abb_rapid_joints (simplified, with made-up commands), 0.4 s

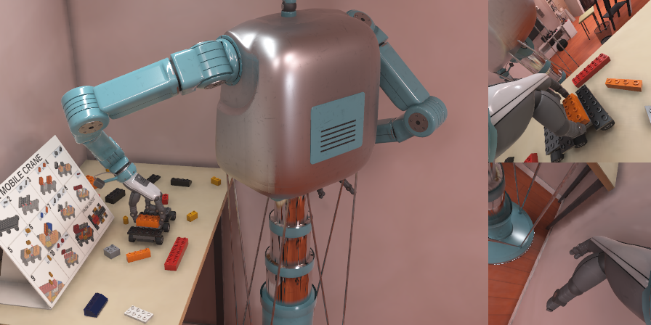R joints -51 14 -4 123 -2 -52 -10, 92 -275 -12, -28 -30 -91, 87 33 -38, 96, tips 15 -12 123, 21 106 124, 4 106 125. L joints 58 68 -105 98 -71 59 58, 216 338 56, -2 0 -100, 72 70 -1, 39, tips 14 -9 124, 16 -81 125, 6 -45 63. Torso joints 434. Base. Camera -1142 999 982, 72 -53 -45, -59 -80 -1
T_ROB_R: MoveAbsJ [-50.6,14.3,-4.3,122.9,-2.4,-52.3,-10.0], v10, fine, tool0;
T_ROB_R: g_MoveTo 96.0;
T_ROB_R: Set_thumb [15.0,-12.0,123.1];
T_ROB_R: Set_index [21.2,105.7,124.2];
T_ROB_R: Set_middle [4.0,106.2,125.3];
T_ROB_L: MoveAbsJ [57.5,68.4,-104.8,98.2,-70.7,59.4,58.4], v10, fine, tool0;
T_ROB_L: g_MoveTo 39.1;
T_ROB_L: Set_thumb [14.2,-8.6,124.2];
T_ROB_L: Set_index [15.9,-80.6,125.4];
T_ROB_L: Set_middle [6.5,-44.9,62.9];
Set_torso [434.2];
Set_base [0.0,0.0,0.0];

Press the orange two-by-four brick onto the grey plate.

T_ROB_R: MoveAbsJ [-50.6,14.3,-4.4,123.0,-2.4,-52.4,-10.0], v10, fine, tool0;
T_ROB_R: Set_thumb [15.0,-11.9,123.1];
T_ROB_R: Set_index [21.2,105.6,124.3];
T_ROB_L: MoveAbsJ [57.3,68.2,-104.8,97.8,-70.7,59.3,57.9], v10, fine, tool0;
T_ROB_L: g_MoveTo 24.3;
T_ROB_L: Set_thumb [17.1,-37.5,120.1];
T_ROB_L: Set_index [17.6,-52.9,119.5];
T_ROB_L: Set_middle [6.5,-45.0,62.9];
